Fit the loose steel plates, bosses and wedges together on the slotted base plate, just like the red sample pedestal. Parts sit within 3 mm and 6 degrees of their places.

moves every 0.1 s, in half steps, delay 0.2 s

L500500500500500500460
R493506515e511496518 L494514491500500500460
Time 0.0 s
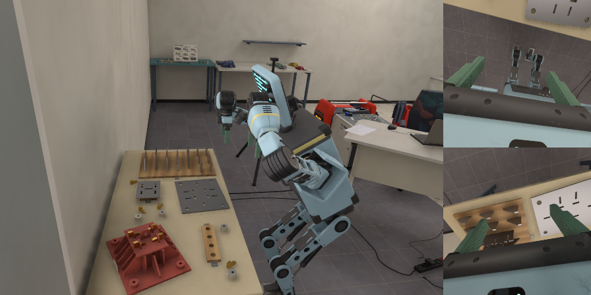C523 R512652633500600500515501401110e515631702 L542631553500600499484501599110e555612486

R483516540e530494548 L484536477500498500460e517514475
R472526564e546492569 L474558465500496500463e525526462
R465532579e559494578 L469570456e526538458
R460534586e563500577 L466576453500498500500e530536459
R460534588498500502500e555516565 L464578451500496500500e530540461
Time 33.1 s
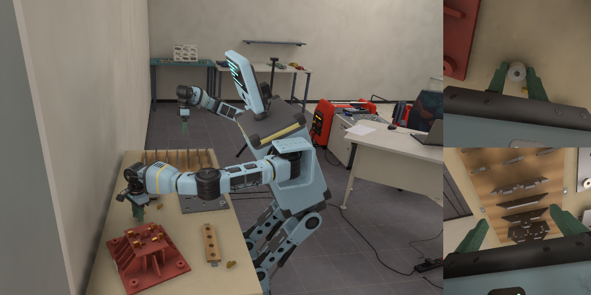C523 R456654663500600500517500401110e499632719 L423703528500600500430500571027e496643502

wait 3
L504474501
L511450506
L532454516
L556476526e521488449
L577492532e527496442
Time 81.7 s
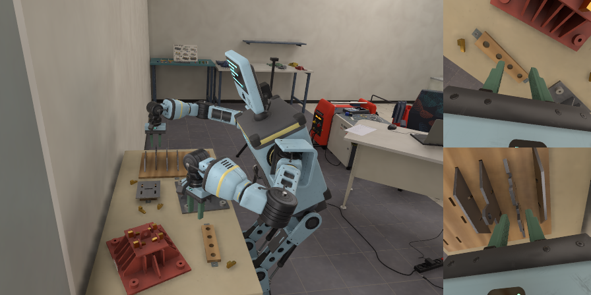C523 R418679654500600501401500483030e481633698 L486669490500600500430500571044e550631451

R500556500
R500550500
R500538500
R500526502
R498514500500500500500
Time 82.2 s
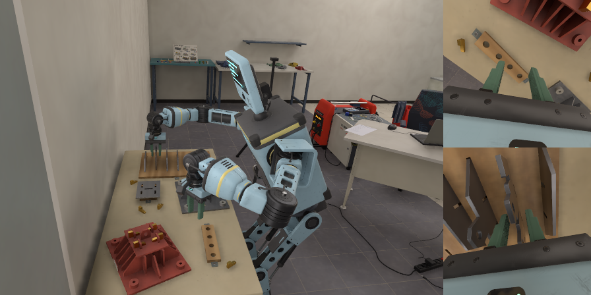C523 R418693654500600501401500483030e481639698 L486669490500600500430500571044e550631451

hold
hold
R502500500500500500470
hold
hold
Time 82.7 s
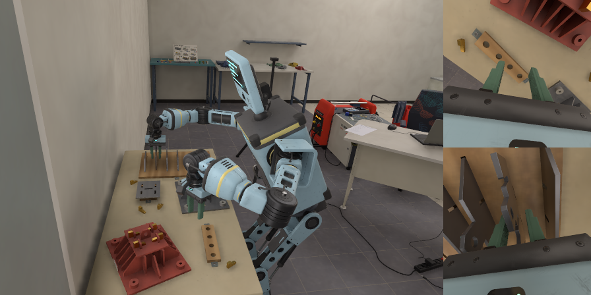C523 R417695654500600501401500483030e481640698 L486669490500600500430500571044e550631451

hold
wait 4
R498478500
R500456498
R508436489
R518428479
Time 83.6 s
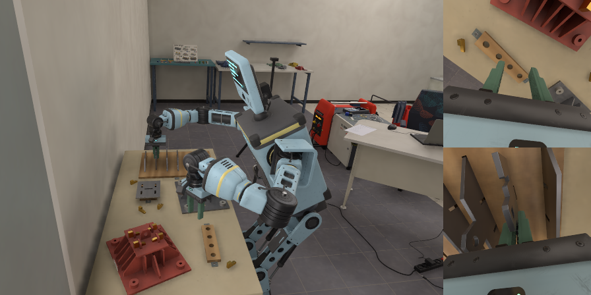C523 R418694655501600501401501483006e481640698 L485669490500600500430500571044e550631451

R529424463500498500500
R540424448
R545428443500498500500
R547436442e496468489
R550452438500498500500
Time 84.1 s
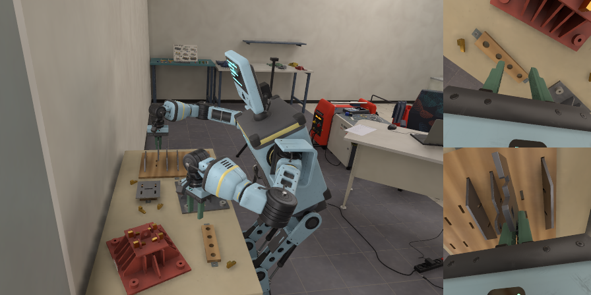C523 R423676647500600501401500483006e480633697 L485669490500600500430500571044e550631451

R555470433500496498500
R560490426
R563502420500498500500
R566510418500496500500
R565512420
